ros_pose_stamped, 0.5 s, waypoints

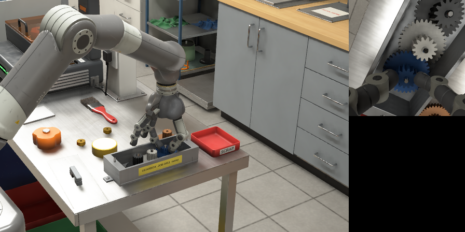R 681 92 63, 0 0 -100, -39 92 0, 20, tips 0 -24 175, 30 94 176, 0 19 177, -30 96 176. Camera -233 -1142 919, 55 71 -44, 80 -60 2
pose: {position: {x: 0.6814, y: 0.0921, z: 0.0627}, orientation: {x: -0.199, y: 0.980, z: 0.001, w: 0.000}}
gripper: {position: 0.0197}
thumb: {thumb_x: 0.0000, thumb_y: -0.0235, thumb_z: 0.1753}
index: {index_x: 0.0303, index_y: 0.0942, index_z: 0.1762}
middle: {middle_x: 0.0000, middle_y: 0.0195, middle_z: 0.1774}
ring: {ring_x: -0.0303, ring_y: 0.0957, ring_z: 0.1763}

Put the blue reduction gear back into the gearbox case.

pose: {position: {x: 0.6814, y: 0.0921, z: 0.0621}, orientation: {x: -0.199, y: 0.980, z: 0.001, w: 0.001}}
gripper: {position: 0.0215}
thumb: {thumb_x: 0.0000, thumb_y: -0.0251, thumb_z: 0.1753}
index: {index_x: 0.0303, index_y: 0.0952, index_z: 0.1763}
middle: {middle_x: 0.0000, middle_y: 0.0213, middle_z: 0.1775}
ring: {ring_x: -0.0303, ring_y: 0.0956, ring_z: 0.1764}
